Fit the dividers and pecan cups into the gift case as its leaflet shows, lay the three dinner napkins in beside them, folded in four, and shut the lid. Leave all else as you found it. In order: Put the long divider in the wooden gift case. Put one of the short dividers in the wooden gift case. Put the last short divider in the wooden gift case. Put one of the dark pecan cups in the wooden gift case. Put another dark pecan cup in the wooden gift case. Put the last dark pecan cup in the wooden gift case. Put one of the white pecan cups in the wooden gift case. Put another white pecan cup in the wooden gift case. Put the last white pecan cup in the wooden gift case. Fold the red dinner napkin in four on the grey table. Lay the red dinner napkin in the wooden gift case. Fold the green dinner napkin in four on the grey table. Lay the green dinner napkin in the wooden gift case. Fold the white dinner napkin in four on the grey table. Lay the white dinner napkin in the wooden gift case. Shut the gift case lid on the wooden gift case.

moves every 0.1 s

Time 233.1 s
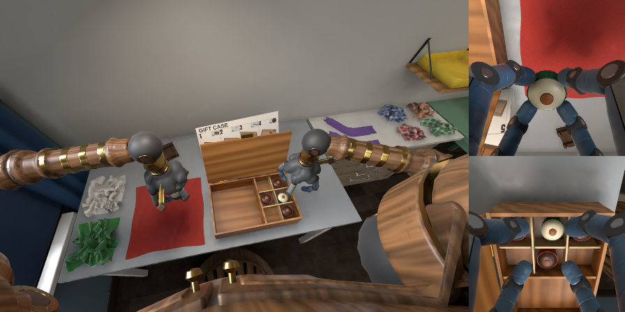C556 R562677336504600501443503418065t500458679i542500679m500542679r458500679e652595292 L440663320500600500443500418044t500532678i532500679m500468679r468500678e341589288

R530499511 L521506494
R533499513500500501500 L523507494
R534499514 L524508494500501500500
R534499514501500501500 L525509494
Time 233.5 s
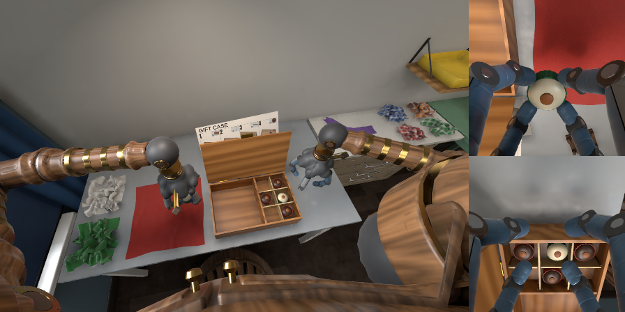C556 R576678342503600500443501418065t500458679i542500679m500542679r458500679e657588282 L450666318500600499443499418044t500532678i532500679m500468679r468500678e349594297

R535499514 L525508494500500500500e522510521
R535499514500500501500 L524508493499500500500e522510520
R534499514 L524508493e522511518
R532499515500501501500 L524508494
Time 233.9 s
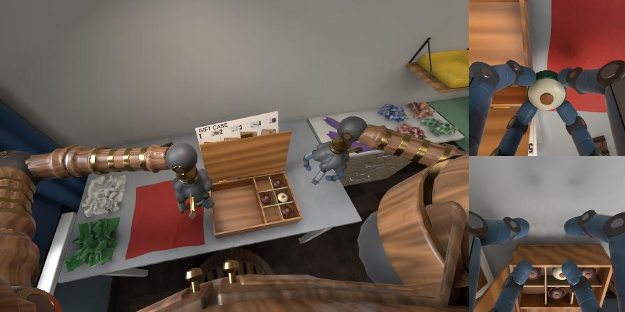C556 R590678348501600500443500418065t500458679i542500679m500542679r458500679e660583275 L460670315499600498443498418044t500532678i532500679m500468679r468500678e359599306

R527499518501501501500 L524508494
R515501523 L524509494r510501496
R503502529502500500500 L524509493499500500500
R496503534503500500500 L524508494
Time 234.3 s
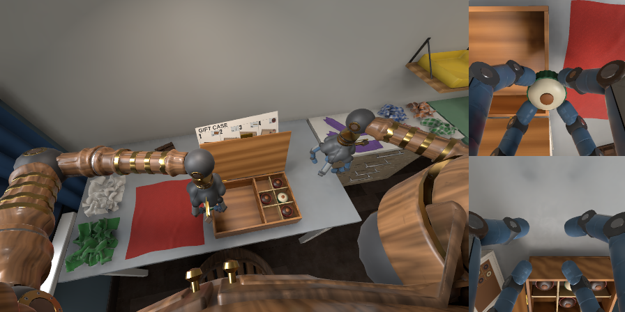C556 R599678360499600501443500418065t500458679i542500679m500542679r458500679e659583278 L472675313499600497443497418044t500532678i532500679m500468679r468500678e369605312

R493503536503500500500 L524507495
R493503536503500500500 L524507496e525508513
R492502535503500500500 L525506496e526507513
R492503535503500500500 L526505496e527508512
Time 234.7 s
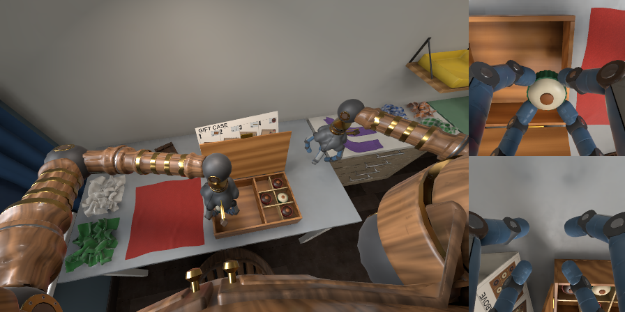C556 R596680376498600504443502418065t500458679i542500679m500542679r458500679e655586290 L484678311498600497443496418044t500532678i532500679m500468679r468500678e381609318

R492503536503500500500 L526504497
R492503536504500500500 L525504499
R492503535 L525504499
R492502535503500500500 L526504498
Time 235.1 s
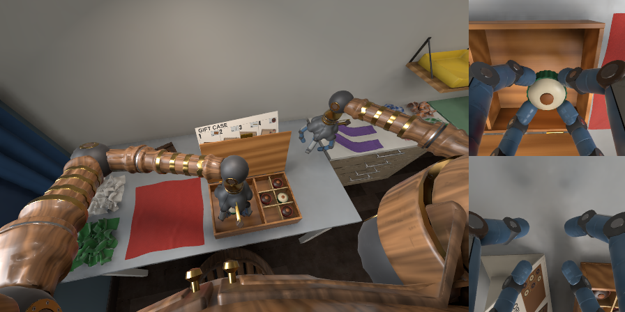C556 R593682393498600507443505418065t500458679i542500679m500542679r458500679e649589302 L496680311498600496443496418044t500532678i532500679m500468679r468500678e393613322

R492502535503500500500 L526504498
R493503535504500500500e483504526 L526505499e527503508
R493503536504500500500e482503526 L526504499e527502507
R492503536503500500500e480504526 L526503498e526503506
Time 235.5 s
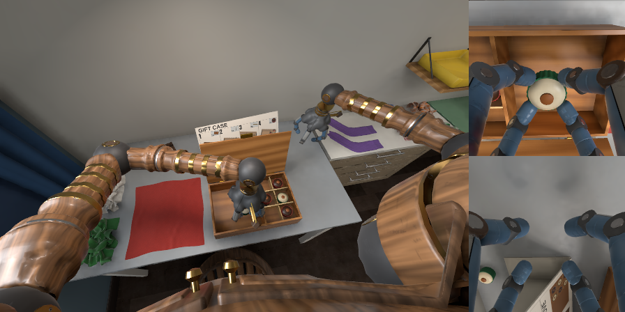C556 R590684410497599511443507418065t500458679i542500679m500542679r458500679e642591313 L508683310498600497443496418044t500532678i532500679m500468679r468500678e406615325

R492503535503500500500e479505526 L526504498500500499500
R492502535504500500500e479505525 L525505499
R492502535e477504525 L525504499
R492503535503500500500e475505526 L525505499
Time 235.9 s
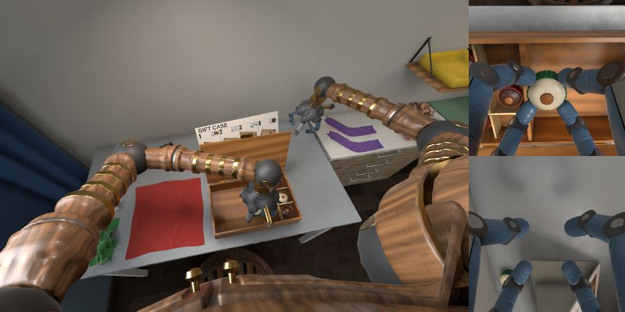C556 R587686426497599513443509418065t500458679i542500679m500542679r458500679e632592324 L520685310498600496443496418044t500532678i532500679m500468679r468500678e418616327

R491504535504500500500e474505525 L525505500
R485507530 L525505500
R480509525 L525506500
R476511520 L522508500
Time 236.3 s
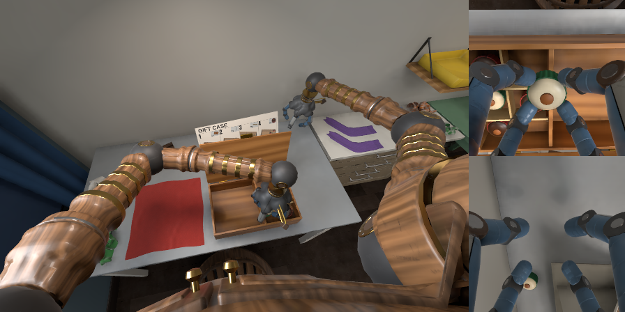C556 R581690441496599516443511418065t500458679i542500679m500542679r458500679e620594335 L531688310498600496443496418044t500532678i532500679m500468679r468500678e429618327

R475512516 L518508500
R477511513 L512509499
R480509511 L506510499
R484506509 L503510499
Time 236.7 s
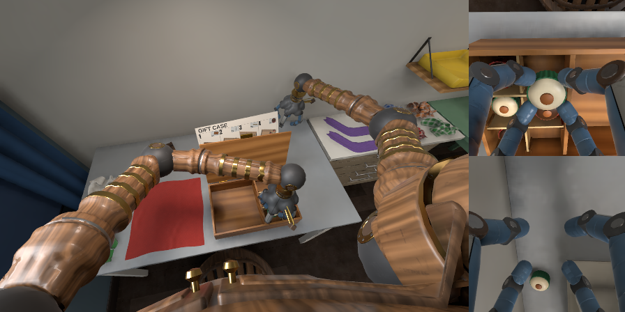C556 R572695447496599516443511418065t500458679i542500679m500542679r458500679e609598342 L537692311498600496443496418044t500532678i532500679m500468679r468500678e435619326

R488504506 L501509499e502501500
R492502504 L500506499
R495501502 L500502499
hold
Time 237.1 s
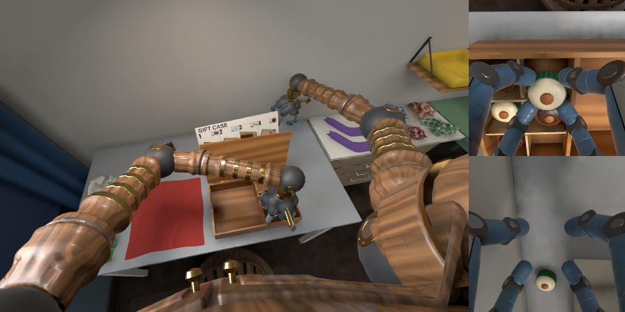C556 R568697450497599516443512419065t500458679i542500679m500542679r458500679e605598344 L538695311499600496443496418044t500532678i532500679m500468679r468500678e436620326

hold
hold
hold
Lt500490496r509500497
R498498498
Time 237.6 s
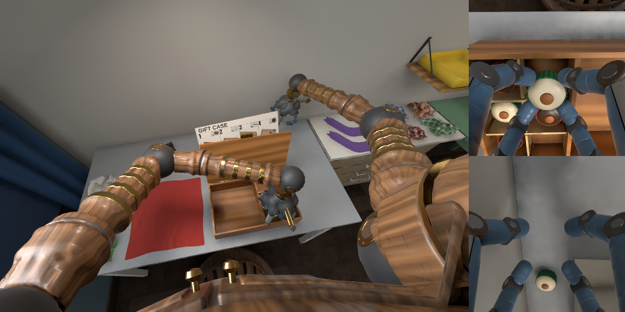C556 R567697450497599517443512419065t500458679i542500679m500542679r458500679e605599344 L538695311499600496443496418044t500532679i532500679m500468679r468500678e436620326

Re496497503
hold
hold
hold
L499501499
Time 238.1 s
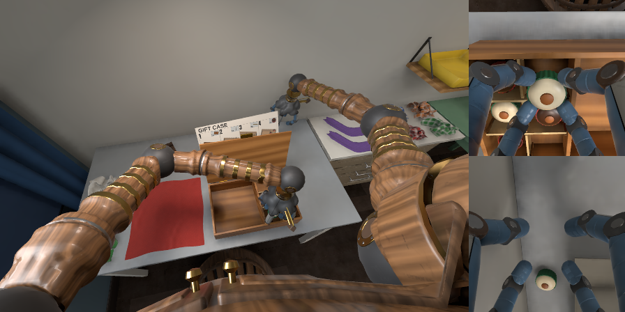C556 R567697450497599517443512419065t500458679i542500679m500542679r458500679e605597344 L538695311499600496443496418044t500532679i532500679m500468679r468500679e436620326

L499502499
R499498498 L499505499
L499507499
L499508499
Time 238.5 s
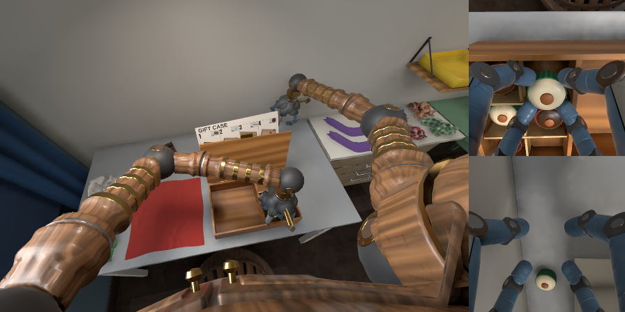C556 R567697450497599517443512419065t500458679i542500679m500542679r458500679e606597344 L538698311499600496443496418044t500532679i532500679m500468679r468500679e436621325

L499509499
L499509499
L499508499
L500505499
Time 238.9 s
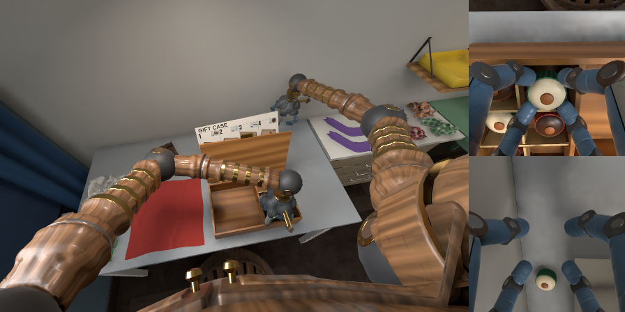C556 R567697450497599517443512419065t500458679i542500679m500542679r458500679e605597344 L538702311499600496443496418044t500532679i532500679m500468679r468500679e436623324

L500502499
hold
hold
L499500498t500495498i494500498m500506498r505500498
Lt500501500i499500500m500501500r501500500
